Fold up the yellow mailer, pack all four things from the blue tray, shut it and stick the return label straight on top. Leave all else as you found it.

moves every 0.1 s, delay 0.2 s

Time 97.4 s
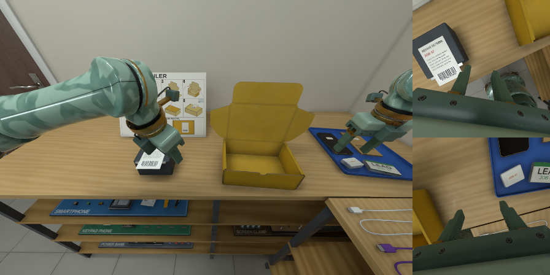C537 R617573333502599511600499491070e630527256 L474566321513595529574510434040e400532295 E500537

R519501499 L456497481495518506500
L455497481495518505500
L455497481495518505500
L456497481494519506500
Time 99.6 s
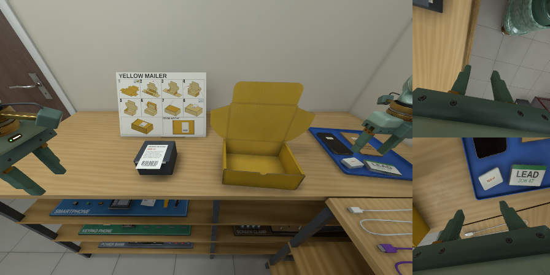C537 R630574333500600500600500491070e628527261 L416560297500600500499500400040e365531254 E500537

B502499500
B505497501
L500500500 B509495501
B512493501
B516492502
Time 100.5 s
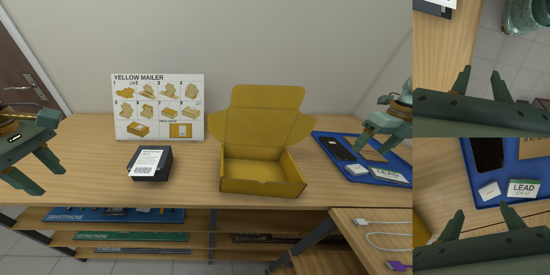C537 R630574333500600500600500491070e627527260 L416561297500600500499500400040e364531253 E500537

B525486503
B526486503
B526486503
B525487503
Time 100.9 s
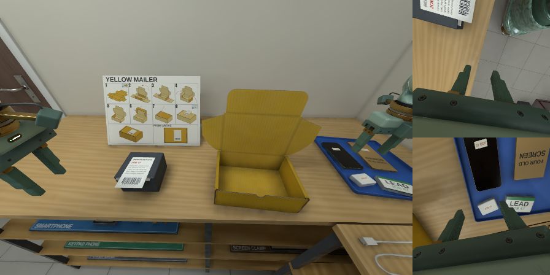C537 R630574333500600500600500491070e627527259 L416561297500600500499500400040e364531252 E500537

B524487503
B522488502
B520489502
B517491502
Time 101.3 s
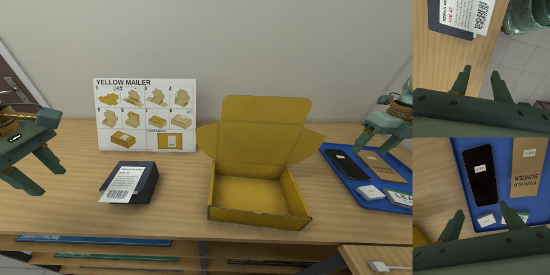C537 R630574333500600500600500491070e627527259 L416561297500600500499500400040e364531253 E500537

B514493502
B511494501
B507496501
hold
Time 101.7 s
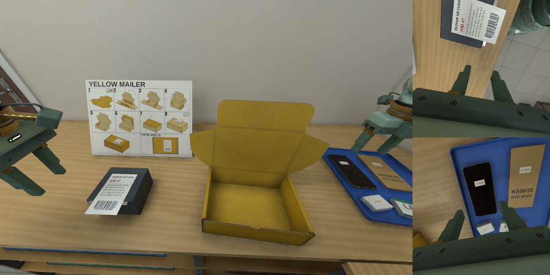C537 R630574333500600500600500491070e628527260 L416561297500600500499500400040e364531253 E500537

hold
hold
hold
hold
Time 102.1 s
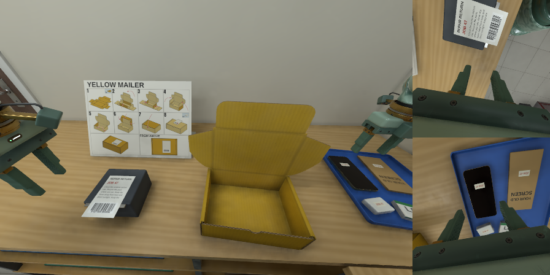C537 R630574333500600500600500491070e628527261 L416561297500600500499500400040e365531254 E500537

E495500
E475500
E447500
E426500
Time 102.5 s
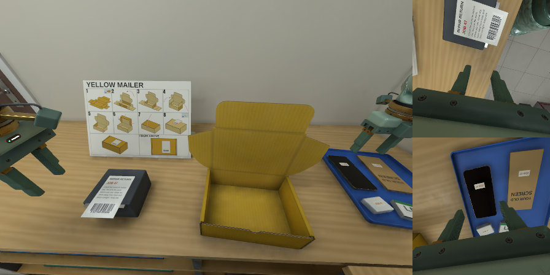C537 R629574335500600500600500492070e628527262 L415561296500600500500500400040e364531252 E499537

E425500
E448500
hold
hold
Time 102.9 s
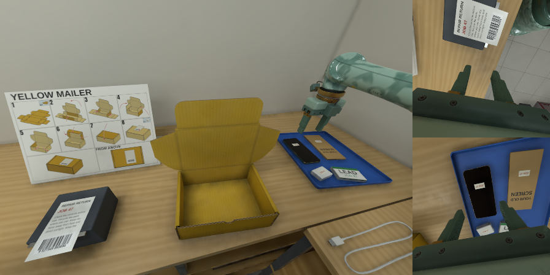C537 R595574366500600500598500519070e614527296 L401561271500600500527500404040e364531215 E483537

hold
hold
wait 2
R501515499500501500515
R502532498
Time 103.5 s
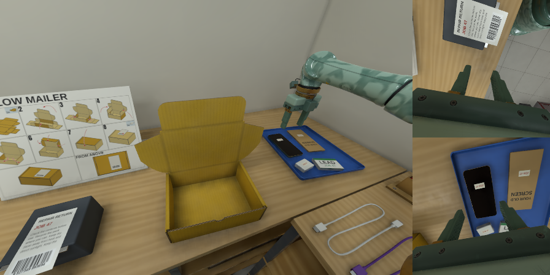C537 R587574372500600500597500525070e610527303 L399561265500600500533500406040e365531207 E480537

R503541498500501500500
R503538498
R502530498500501500500
R501522499
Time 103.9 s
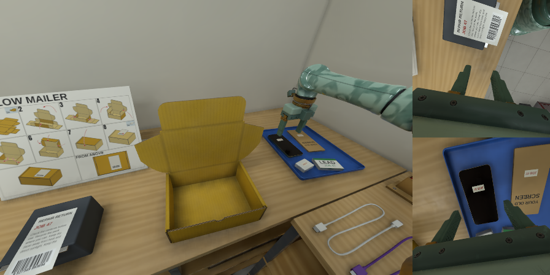C537 R588585372500600500597500524085e611531303 L399561265500600500533500406040e365531207 E480537

R501519500
R500517500
R500510499
hold
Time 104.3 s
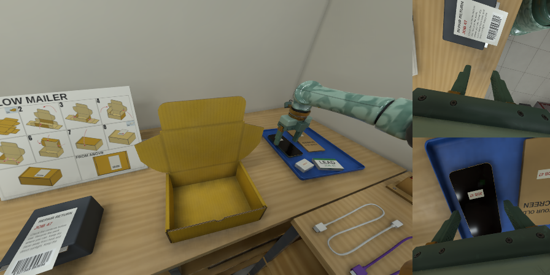C537 R588597371500600500597500523085e611535303 L399561265500600500533500406040e365531207 E480537

hold
R500500500
R500500500500500500496
hold
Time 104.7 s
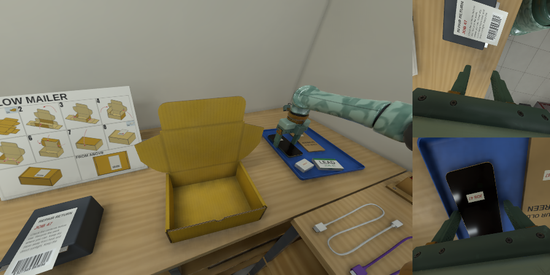C537 R588599371500600500597500523085e612536303 L399561265500600500533500406040e365531207 E480537

R500500500500500500496
hold
R500499499500500500496
hold
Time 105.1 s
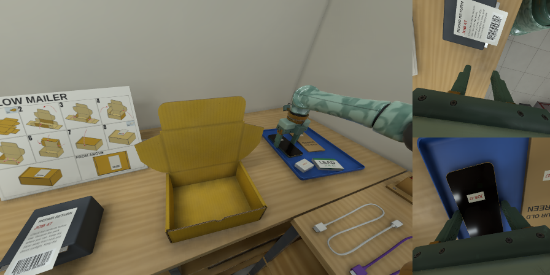C537 R588599371500600500597500523076e611536303 L399561265500600500533500406040e365531207 E480537

R501499500500500501496
R501500500
R500500500500500500496
hold
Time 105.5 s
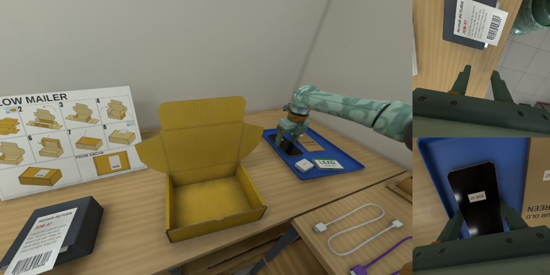C537 R588599371500600500597500523072e612536303 L399561265500600500533500406040e365531207 E480537

hold
R500477499
R499456497500498501500
R495451489500492500500
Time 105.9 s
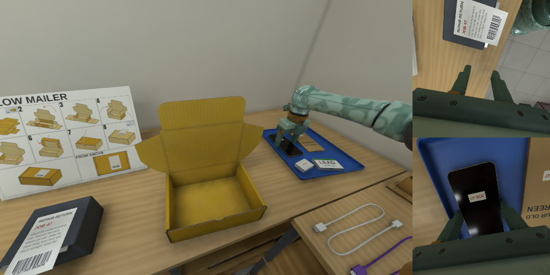C537 R588596371500600500597500523072e612535302 L399561265500600500533500406040e365531206 E480537

R491461481500486500500
R488475476500483500500
R488487474500482500500
R487493473500481500500
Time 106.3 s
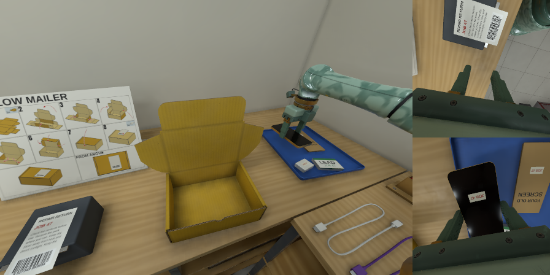C537 R586581366500600500593500536072e614532300 L399561265500600500533500406040e365531207 E480537

R487495473500480500500
R487496473499480500500
R487496473499480500500
R487496474500481501500
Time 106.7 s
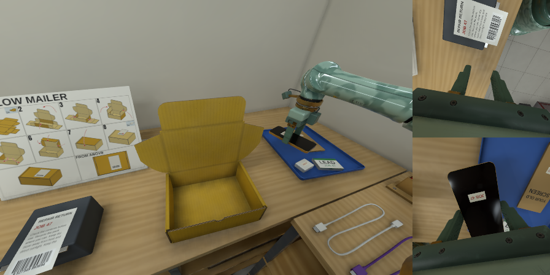C537 R580579355500600501580499560072e618532295 L399561265500600500533500406040e365531207 E480537

R487496473500481501500
R487496473500480500500
R488496473500480500500
R487496473499481500500
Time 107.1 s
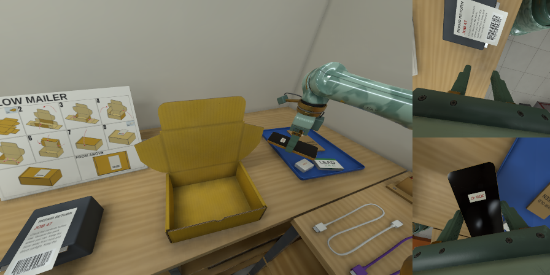C537 R575577344500600500560500580072e622534290 L399561265500600500533500406040e365531207 E480537

R488496473499481500500
R487496474500480500500
R487496474500480500500
R487496473500481500500
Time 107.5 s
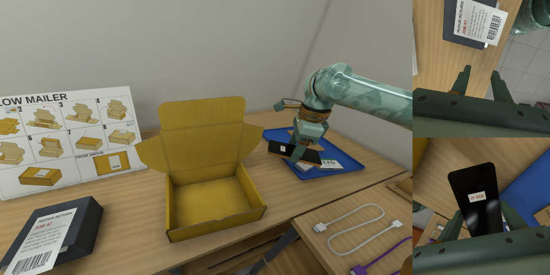C537 R570576334500600500535500594072e624534287 L399561265500600500533500406040e365531207 E480537

R485496473500481500500
R478496472499481500500
R470496473499482500500e491488513 Le499500500
R459497477499486500500e482482523
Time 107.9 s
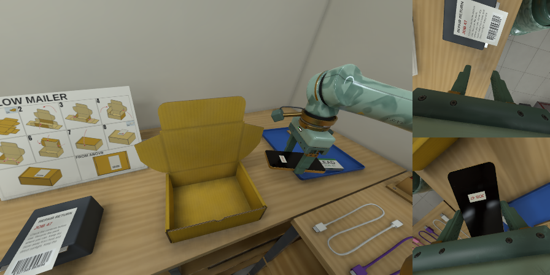C537 R562575321500600500504500600072e624534287 L399561265500600500533500406040e365531207 E480537

R450498482500491501500e472478533
R446499485500494501500
R445499487500496501500
R445499487500496501500
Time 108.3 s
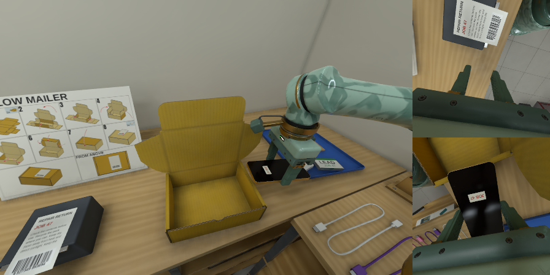C537 R545574314500600500489500599072e617528295 L399561265500600500533500406040e365532207 E480537

R445499488500496501500
R445499488500496501500
R445501488500497501500
R451512490500497501500
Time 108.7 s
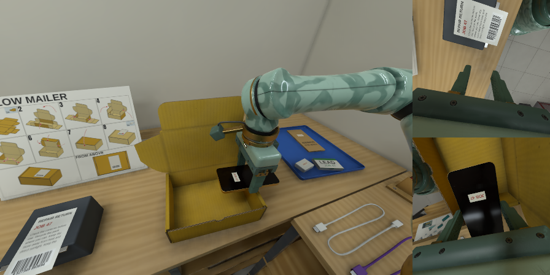C537 R523574309500600500483500599072e598520310 L399560265500600500533500406040e365531207 E480537

R459525493500497501500
R475540498
R489547502
R498538502
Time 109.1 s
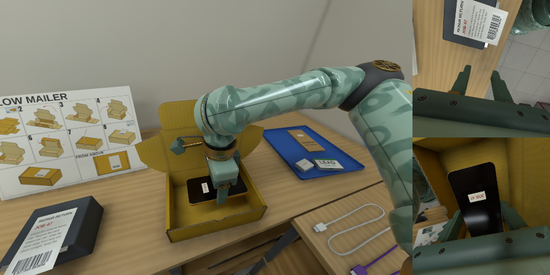C537 R504581305501600500478500598072e576518320 L399561265500600500533500406040e365531207 E480537

R500524501
R500516500
R500513500
R500508500
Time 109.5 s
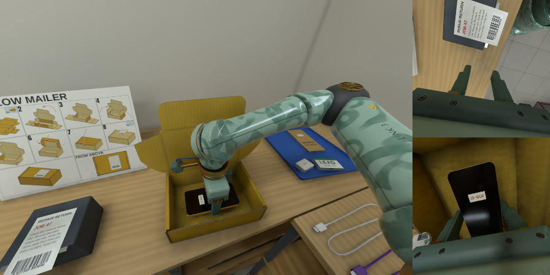C537 R503596306500600500478500598072e573529323 L399560265500600500533500406040e365531207 E480537

hold
hold
hold
R500500500500500500515
hold
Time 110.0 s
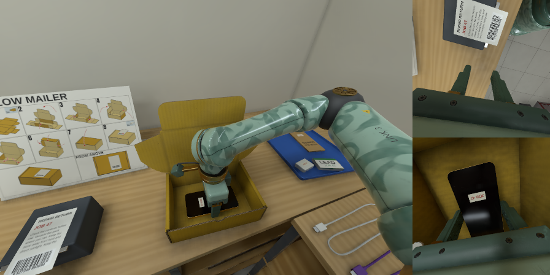C537 R503599306500600500478500598072e572532323 L399560265500600500533500406040e365532207 E480537

hold
hold
R501487499
R501466497
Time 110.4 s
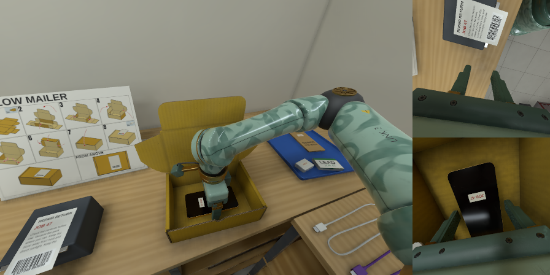C537 R502599306500600500478500598087e572532323 L399560265500600500533500406040e365532207 E480537

R504451497
R508447498
R520456501500499500500
R537472506499497499500
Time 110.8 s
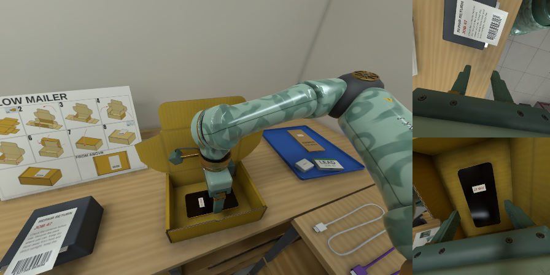C537 R504584305499600500478500598087e574523322 L399561265500600500533500406040e365532207 E480537

R549487509499496499500
R554496511500496500500
R555499512500496500500
R555500512500496499500
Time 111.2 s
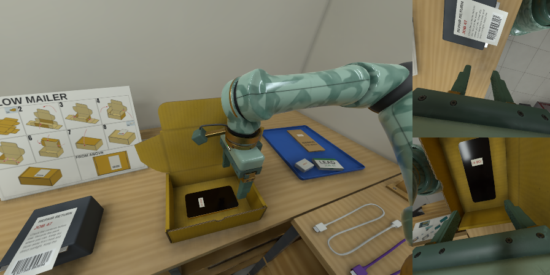C537 R519574308499600500474500597087e589518315 L399560265501600500533500406040e365532207 E480537

R555501512500495499500
R555501512500495499500
R553501514500494499500
R551502520500490499500
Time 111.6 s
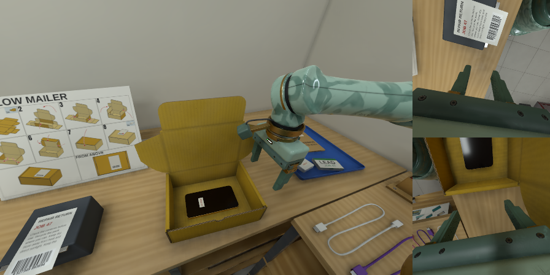C537 R542574313499600500468500595087e611525302 L399560265501600500533500406040e365532207 E480537

R546503525500486499500
R540503530500483499500
R535502532501482499500
R532503532501481499500
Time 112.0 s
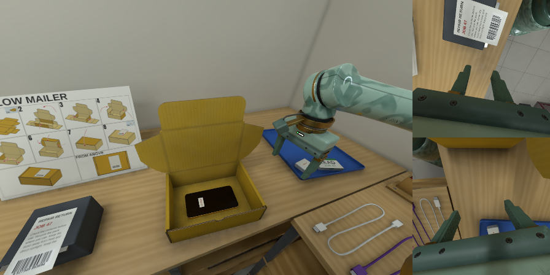C537 R563574324499600499450500587087e624534286 L399560265501600500533500406040e365532207 E480537

R531503532501481499500
R530503532501481499500
R530503532501481499500
R530503532501481499500
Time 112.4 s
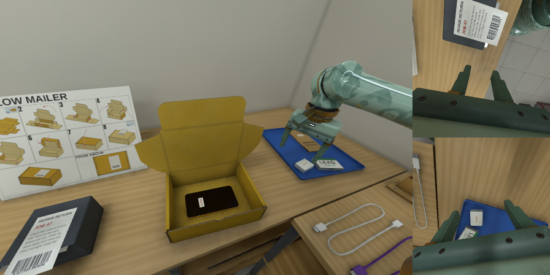C537 R574575335499600500431500573087e625536285 L399560265500600500533500406040e365532207 E480537

R531503532501481499500
R530503532501481499500
R530503532500481499500
R530503532500481499500
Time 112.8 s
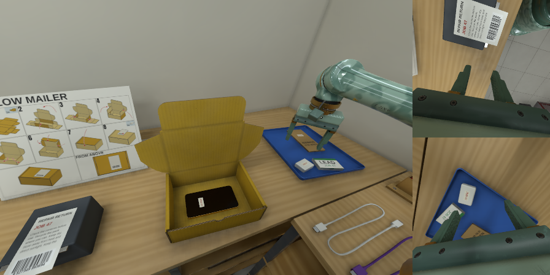C537 R588576350499600500412500548087e623536288 L399560265500600500533500406040e365532207 E480537

R530503532501481500500e490496515
R530503532501480500500e488495516
R531502533501480499500
R531503533501481499500
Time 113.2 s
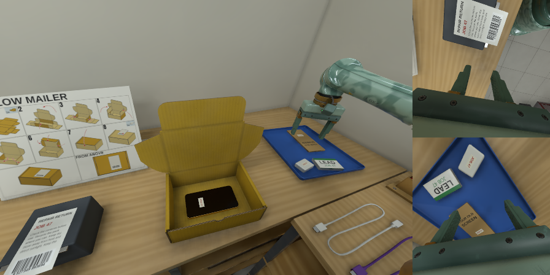C537 R600578363499600499402499522087e619534294 L399561265500600500533500406040e365532207 E480537

R531503532501481499500
R531503532502481499500
R524502525501485499500
R512502512
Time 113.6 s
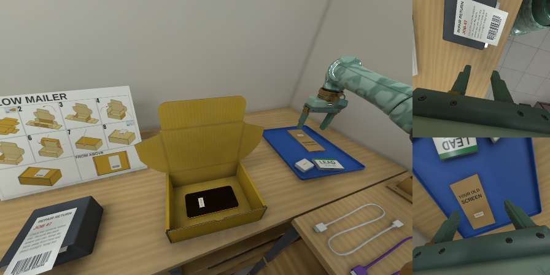C537 R611578375499600499400499498087e612534302 L399560265500600500533500406040e365531207 E480537

R504501503501498498500
hold
R501500499
R500500499500500500500
